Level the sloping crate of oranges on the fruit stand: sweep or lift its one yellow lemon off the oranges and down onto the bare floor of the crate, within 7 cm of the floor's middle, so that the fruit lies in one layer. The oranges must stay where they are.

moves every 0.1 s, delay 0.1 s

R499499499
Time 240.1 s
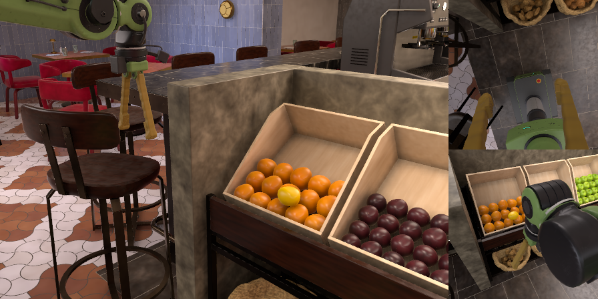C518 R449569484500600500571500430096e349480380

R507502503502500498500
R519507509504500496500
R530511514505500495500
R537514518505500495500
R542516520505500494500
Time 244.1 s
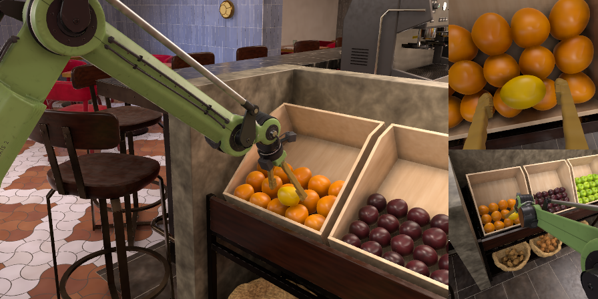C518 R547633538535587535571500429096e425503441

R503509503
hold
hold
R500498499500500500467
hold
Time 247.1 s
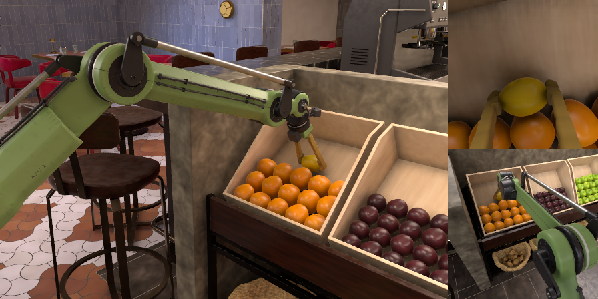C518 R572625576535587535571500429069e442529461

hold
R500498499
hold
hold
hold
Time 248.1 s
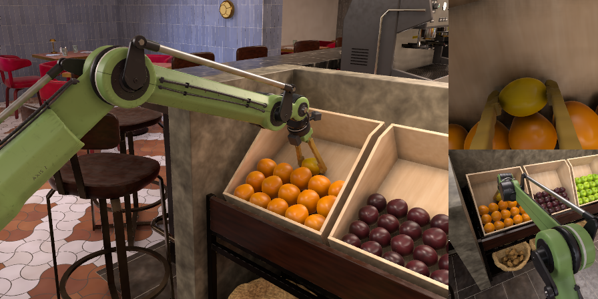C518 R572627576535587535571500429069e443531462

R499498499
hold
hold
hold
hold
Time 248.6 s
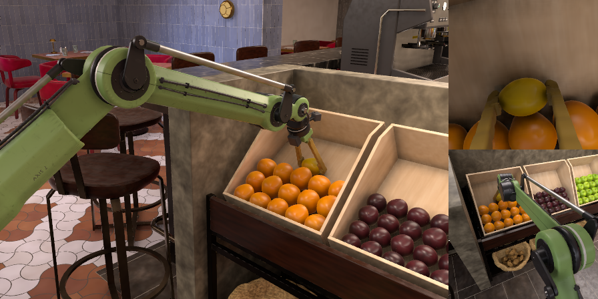C518 R572627576535587535571500429069e443531462

hold
R500498500500500500520
hold
hold
hold
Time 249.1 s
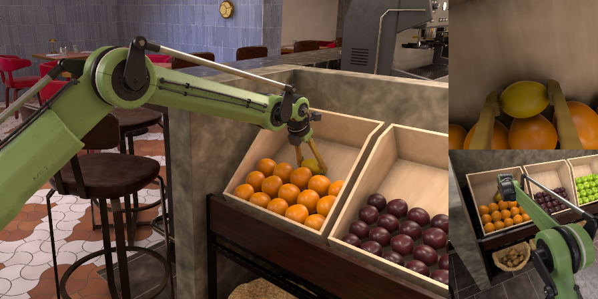C518 R572627576535587535571500429077e443531462

hold
hold
R499498499500500500508
R497492496
R493483493
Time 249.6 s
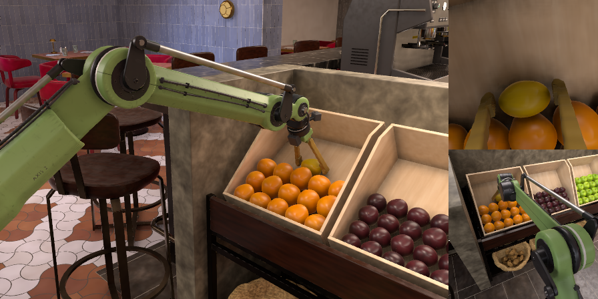C518 R572627576535587535571500429090e443531462

R490475490
R488470488
R487466486
R485464486
R486465486
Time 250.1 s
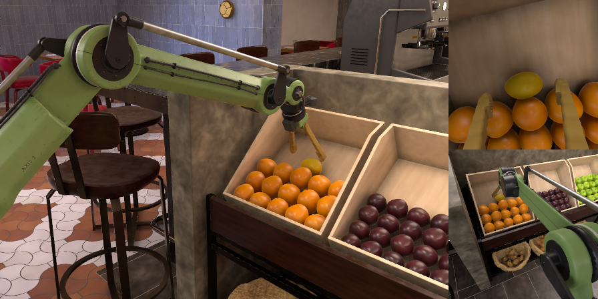C518 R566612570535587535571500429096e436520457

R487467487
R489472488
R490477491
R494485494
hold
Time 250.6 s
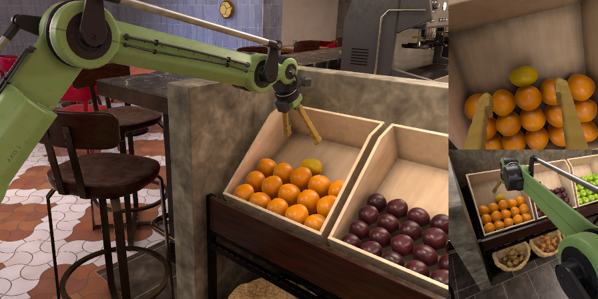C518 R560597564535587535571500429096e428509449

hold
hold
hold
hold
hold
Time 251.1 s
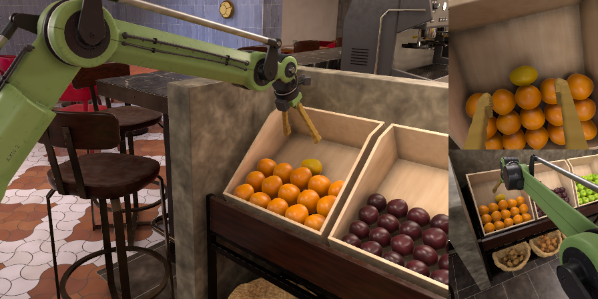C518 R560597564535587535571500429096e428509449

hold
hold
hold
hold
hold
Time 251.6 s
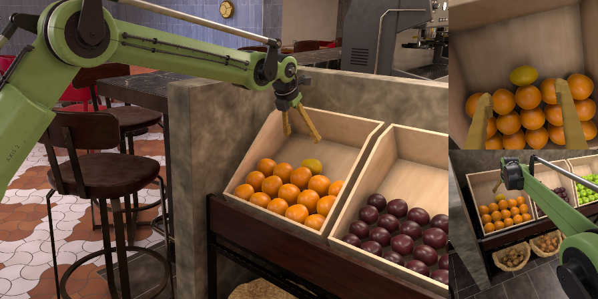C518 R560597564535587535571500429096e428509449

hold
hold
hold
hold
hold
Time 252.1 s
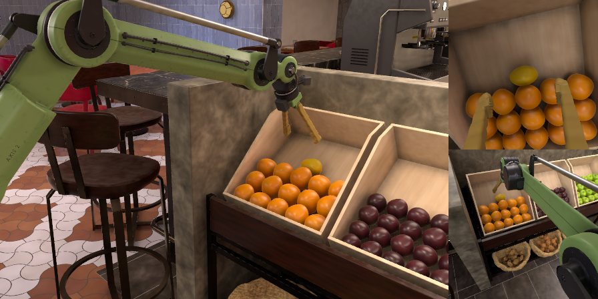C518 R560597564535587535571500429096e428509449

done
